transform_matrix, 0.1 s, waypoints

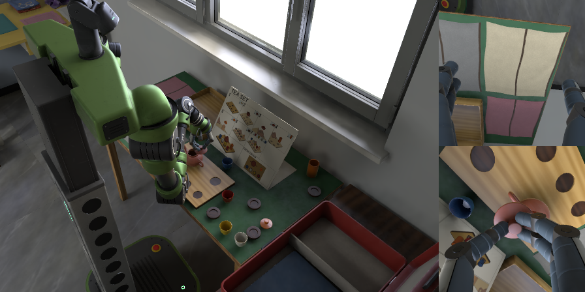R 423 81 148, 1 0 -100, -87 50 0, 7, tips 0 -11 145, 12 13 146, -12 13 147. L 267 622 224, 0 0 -100, -9 100 0, 126, tips 0 75 145, 12 -74 147, -12 -74 147. Base. Camera -243 -979 1338, 42 59 -69, 81 -58 0
right matrix: -0.496 -0.868 0.006 0.423 -0.868 0.496 0.001 0.081 -0.004 -0.004 -1.000 0.148; gripper: 0.007; thumb: 0.000 -0.011 0.145; index: 0.012 0.013 0.146; middle: -0.012 0.013 0.147
left matrix: -0.996 -0.086 -0.001 0.267 -0.086 0.996 -0.002 0.622 0.001 -0.002 -1.000 0.224; gripper: 0.126; thumb: 0.000 0.075 0.145; index: 0.012 -0.074 0.147; middle: -0.012 -0.074 0.147
base: 0.000 0.000 0.000

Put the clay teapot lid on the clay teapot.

right matrix: -0.495 -0.869 0.000 0.411 -0.869 0.495 0.000 0.124 -0.001 0.000 -1.000 0.133; gripper: 0.000; thumb: 0.000 -0.002 0.141; index: 0.012 0.005 0.144; middle: -0.012 0.005 0.144
left matrix: -0.996 -0.086 0.001 0.268 -0.086 0.996 -0.001 0.621 0.000 -0.001 -1.000 0.224
